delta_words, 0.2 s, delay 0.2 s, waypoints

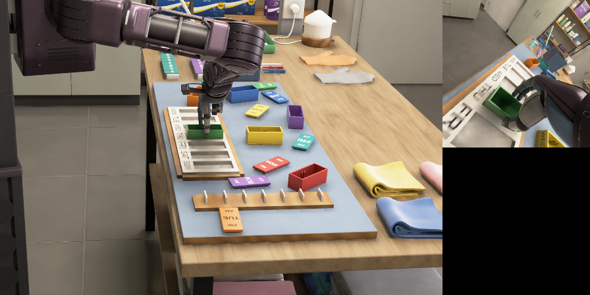R -3 709 1717, 0 100 0, -15 0 99, 42, tips 13 11 105, 20 66 105, 5 66 105, -8 35 48, -18 34 43. Base. Camera 773, 2 41 91, 100 -5 0

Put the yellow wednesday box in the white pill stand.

R right 4 up 15 open 2t500500500i500502500m500502500r500499502l500499505 B500500500
